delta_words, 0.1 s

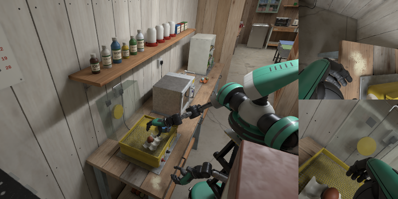R 13 819 913, -28 95 13, -85 -31 42, 66, tips 15 6 124, 21 87 125, 4 87 126, -13 88 122, -27 87 110. L 138 927 674, -53 33 78, 33 -76 55, 34, tips 15 -22 124, 21 -72 125, 4 -71 125, -13 -72 122, -28 -74 110. Camera 1882, -1 52 86, 100 2 0

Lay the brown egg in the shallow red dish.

R left 1 down 7 tipright 1 open 1t500501500i500500500m500500500r500500500l500503499 L right 0t500500500i500500500m500500500r500500500l500500500
